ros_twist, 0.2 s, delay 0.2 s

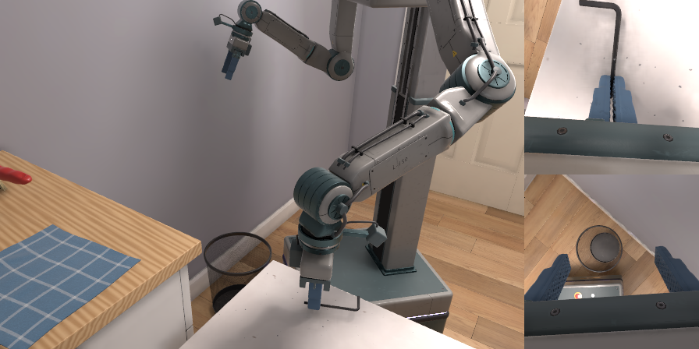R 467 -229 945, 38 5 -92, 2 -100 -5, 93. L 419 684 778, 0 -1 -100, 37 93 -1, 3. Camera 610 1221 1312, -16 -87 -46, -98 18 1

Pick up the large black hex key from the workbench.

right_twist: {linear: {x: -0.019, y: 0.069, z: -0.094}, angular: {x: 0.34, y: 0.32, z: 0.10}}
right_gripper: {position: 0.030}
left_twist: {linear: {x: -0.017, y: -0.242, z: 0.050}, angular: {x: -0.35, y: 0.04, z: -1.60}}
left_gripper: {position: 0.000}
